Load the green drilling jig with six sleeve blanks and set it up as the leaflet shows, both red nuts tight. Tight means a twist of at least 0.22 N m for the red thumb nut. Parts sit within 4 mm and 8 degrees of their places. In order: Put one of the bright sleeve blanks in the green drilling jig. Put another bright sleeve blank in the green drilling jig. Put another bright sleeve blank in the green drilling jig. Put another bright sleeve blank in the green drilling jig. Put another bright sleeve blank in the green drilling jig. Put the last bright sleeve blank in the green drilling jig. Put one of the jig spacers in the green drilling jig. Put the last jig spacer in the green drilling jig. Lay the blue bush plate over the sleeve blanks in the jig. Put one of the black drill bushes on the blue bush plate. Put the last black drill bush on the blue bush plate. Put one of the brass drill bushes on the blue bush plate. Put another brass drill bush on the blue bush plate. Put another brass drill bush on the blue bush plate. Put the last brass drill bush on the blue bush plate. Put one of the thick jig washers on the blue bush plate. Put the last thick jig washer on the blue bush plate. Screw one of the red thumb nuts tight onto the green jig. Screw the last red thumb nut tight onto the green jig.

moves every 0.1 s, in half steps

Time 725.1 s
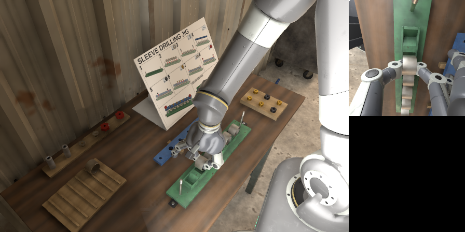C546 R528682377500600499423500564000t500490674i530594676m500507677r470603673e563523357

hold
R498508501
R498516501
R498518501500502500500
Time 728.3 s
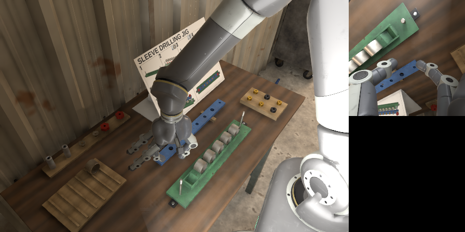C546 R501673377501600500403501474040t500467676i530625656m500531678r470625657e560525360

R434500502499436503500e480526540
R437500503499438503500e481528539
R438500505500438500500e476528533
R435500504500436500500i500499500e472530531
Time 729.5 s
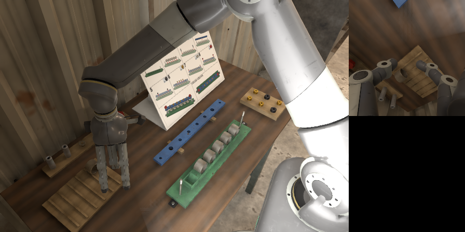C546 R458673378501600500520500402040t500467676i530625657m500531678r470625657e540547380

R435504504499436503500
R437506503498436501500
R438508502500438500500i500501499
R438512502501438502500
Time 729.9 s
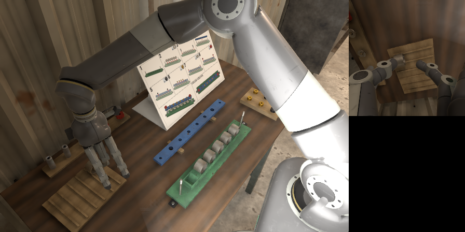C546 R445674379501600499560499420040t500467676i530624658m500531678r470625657e531557382

R448518503501448502500
R464526503501464502500i500502498
R481524500501480502500e485528507
R496512500
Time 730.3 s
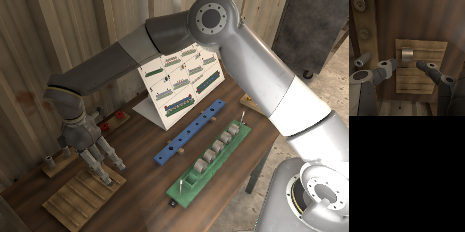C546 R436680379501600500581499442040t500467676i530623659m500531678r470625657e524566382

hold
R500498500
hold
hold
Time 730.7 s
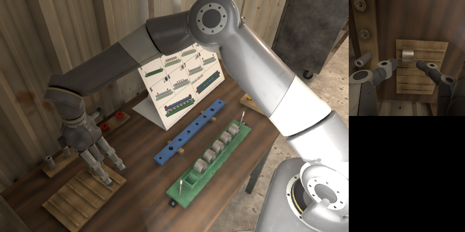C546 R436680379500600500581500441040t500467676i530623659m500531678r470625657e525566383

R501514502500498500500
R501528502
R501536502
R500536500
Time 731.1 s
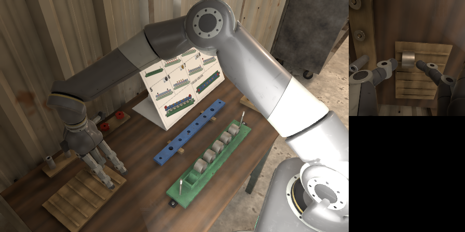C546 R437686379500600500582500442040t500467676i530623659m500531678r470625657e523569383

R502530499
R500522500
R500512500
R500504500
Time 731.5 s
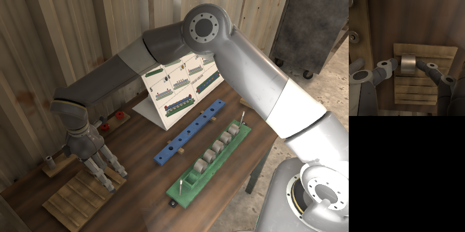C546 R437690379500600500581500442040t500467676i530623659m500531678r470625657e522572384

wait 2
Rt500505500i500502498m500495500
hold
Rt500505500
Rt500505500m500495500
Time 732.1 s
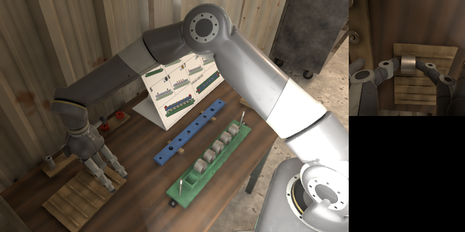C546 R437690379500600500581500442031t500471676i530622659m500526678r470625657e522572384

Rt500505500m500495500
Rt500505500
Rt500505500m500495500
Rt500505500m500495500
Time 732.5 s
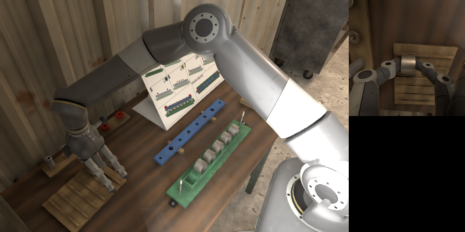C546 R437690379500600500581500442023t500476676i530622659m500522678r470625657e522572384

Rt500505500
Rt500505500m500495500
Rt500505500m500495500
Rt500505500
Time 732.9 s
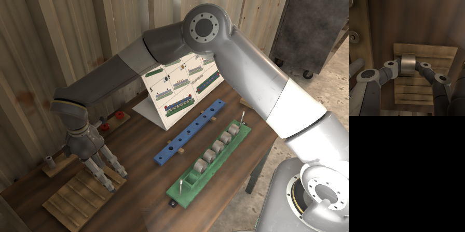C546 R437690379500600500581500442010t500482676i530622659m500516678r470625657e522572384

Rt500505500m500495500
Rt500505500m500495500
Rt500505500m500495500
Rt500505500m500495500
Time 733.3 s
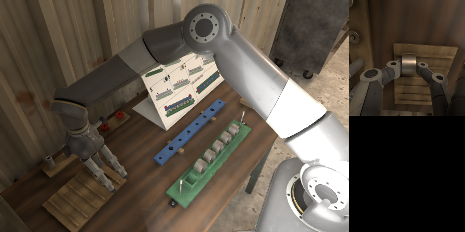C546 R437690379500600500581500442000t500487676i530622659m500511678r470625657e522572384

Rt500503499i500502498m500495498r500499501
Rt500510495i500499501m500483491r500495505
R502490499t500517490i500495504m500472484r500493506
R502472499t500519490i500492506m500471483r500493506
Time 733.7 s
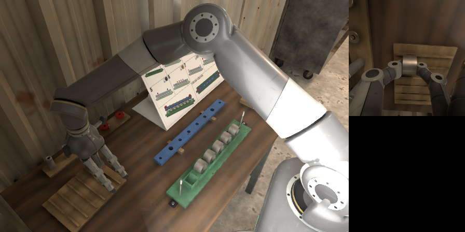C546 R437689379500600500581500442000t500490675i530620661m500508677r470621660e522571384

R518460499t500519490i500491507m500471483r500490508
R543456493i500492506m500471484r500493505
R567456490500498500500i500492505r500494504
R584462489i500494504e568440508
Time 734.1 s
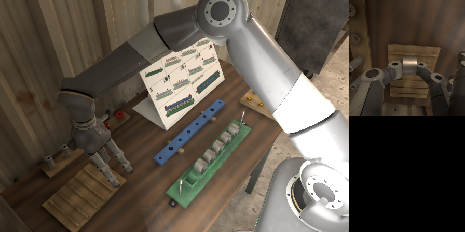C546 R445680378500600500582500443000t500490674i530610669m500507677r470610669e531561384

R592468487i500495503r500496503e572442508
R594470486i500494503r500495503
R596474485i500495503
R597478484i500496502r500499500
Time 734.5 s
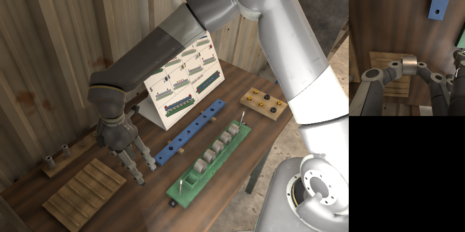C546 R463674375499600501582501443000t500490675i530604672m500507677r470606672e547547384

R597480484i500496502r500498501
R596482482498502497500r500497501
R595490480498504497500i500497501r500495502
R595498480499506498500i500497501r500496502e564464478
